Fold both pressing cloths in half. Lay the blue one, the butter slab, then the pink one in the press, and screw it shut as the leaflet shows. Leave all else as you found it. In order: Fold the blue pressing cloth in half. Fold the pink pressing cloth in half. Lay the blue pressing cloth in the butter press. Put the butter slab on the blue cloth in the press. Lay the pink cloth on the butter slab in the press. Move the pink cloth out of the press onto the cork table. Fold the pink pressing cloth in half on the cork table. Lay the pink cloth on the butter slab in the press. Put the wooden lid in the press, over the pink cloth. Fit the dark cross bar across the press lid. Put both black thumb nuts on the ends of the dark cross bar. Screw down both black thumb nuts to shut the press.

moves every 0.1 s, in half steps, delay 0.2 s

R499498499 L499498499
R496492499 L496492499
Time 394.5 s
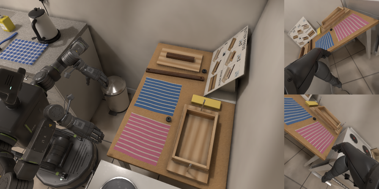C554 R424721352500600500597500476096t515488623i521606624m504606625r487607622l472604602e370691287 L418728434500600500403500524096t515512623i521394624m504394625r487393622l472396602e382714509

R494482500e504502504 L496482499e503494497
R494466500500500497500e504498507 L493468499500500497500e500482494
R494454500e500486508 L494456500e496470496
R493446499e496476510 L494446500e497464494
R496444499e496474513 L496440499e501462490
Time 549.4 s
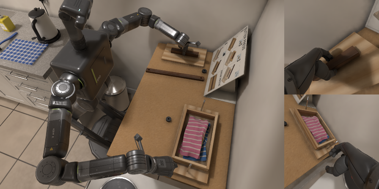C554 R510724311500600500599500516040t515519624i523574626m506574625r490540566l478539560e409682298 L562754523500600500468500405026t515472624i524431625m506431624r490460560l479460554e492691546

L486446497
L480416492500506497500r499499499l500499498
L479398482500512497500
L478400473500518500500
L484404468500520500500r500499499
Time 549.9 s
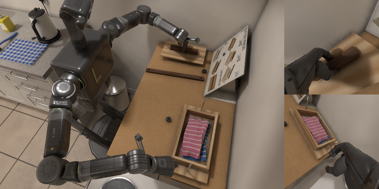C554 R510724311500600500599500516040t515519624i523574626m506574625r490540566l478539560e409682298 L560744522500600500466500406026t516472624i524431625m506431625r490459557l478459552e490688548

L485412463500522500500e501474504
L488416458500524500500
L488424449500526500500
L491434438500528500500
L495446425500528500500
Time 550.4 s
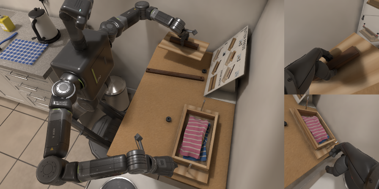C554 R510724311500600500599500516040t515519624i523574626m506574625r490540566l478539560e409682298 L557722514500600500449500414026t516472624i524431625m506431625r490458556l478459551e490682550

L499462415500526500500
L500476411500524500500
L501484409500522500500e545506454
L503488408500522500500e543494456
L503490411500520500500e542480454
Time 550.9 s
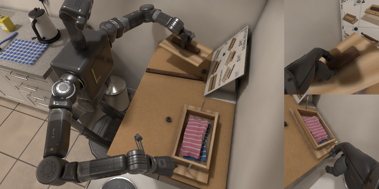C554 R510724311500600500599500516040t515519624i523574626m506574625r490540566l478539560e409682298 L556713494500600500430500428026t516472624i524431625m506431625r490458556l478459551e498683542

L501490409500520500500e540474453
L501488409499522499500e537468453
L502490412497522500500e535468450
L502490412500522500500e535476444
L502488412500520500500e533476440
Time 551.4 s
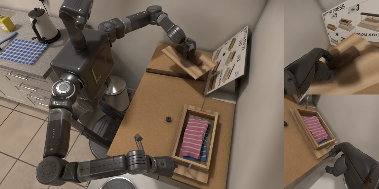C554 R510724311500600500599500516040t515519624i523574626m506574625r490540566l478539560e409682298 L557712471500600500418500442026t516472624i524431625m506431625r490458556l478459551e509679530

L503490411499522499500e529474444
L503488411499522499500e527478440
L502488412500522500500e525488440
L503488411500520500500e523494433
L503488414499520499500e519494435
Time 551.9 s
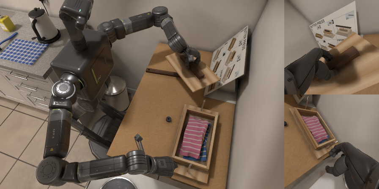C554 R510724311500600500599500516040t515519624i523574626m506574625r490540566l478539560e409682298 L559711448500600501409500459026t516472624i524431625m506431625r490458556l478459551e517673516

L503490411499522499500e516496435
L502490412499522499500e513496435
L503488414499522499500e510494435
L503488414499522499500e508494435
L503488414500522500500e505494432
